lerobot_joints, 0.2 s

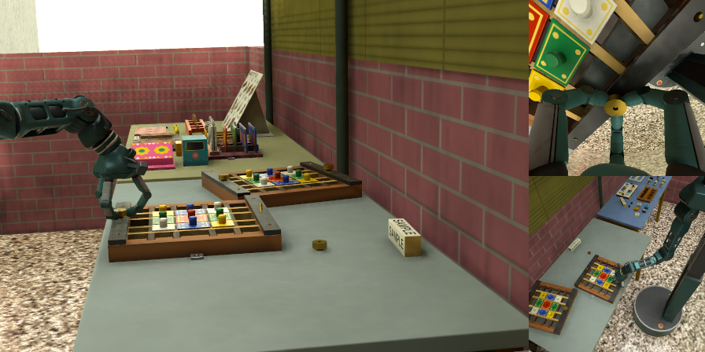R joints -46 1 87 -28 -58 -134, 362 228 48, 0 1 -100, -99 -14 0, 23, tips 0 -21 136, 16 9 136, -16 10 136. Torso joints 828. Base. Camera 417 -1407 438, 16 97 -19, 99 -17 -3
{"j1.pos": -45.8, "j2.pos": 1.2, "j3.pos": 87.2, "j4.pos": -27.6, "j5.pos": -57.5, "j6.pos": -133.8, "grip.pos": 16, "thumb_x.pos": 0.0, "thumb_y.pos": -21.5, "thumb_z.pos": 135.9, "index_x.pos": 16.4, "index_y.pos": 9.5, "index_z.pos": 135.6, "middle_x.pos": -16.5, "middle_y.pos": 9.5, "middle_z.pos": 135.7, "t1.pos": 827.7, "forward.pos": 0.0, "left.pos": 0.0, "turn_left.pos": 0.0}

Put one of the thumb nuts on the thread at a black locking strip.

{"j1.pos": -47.8, "j2.pos": 3.0, "j3.pos": 85.0, "j4.pos": -34.0, "j5.pos": -64.5, "j6.pos": -119.8, "grip.pos": 5, "thumb_x.pos": 0.0, "thumb_y.pos": -7.5, "thumb_z.pos": 127.9, "index_x.pos": 1.4, "index_y.pos": -3.5, "index_z.pos": 122.6, "middle_x.pos": -1.5, "middle_y.pos": -1.5, "middle_z.pos": 123.7, "t1.pos": 827.7, "forward.pos": 0.1, "left.pos": 0.0, "turn_left.pos": 0.0}
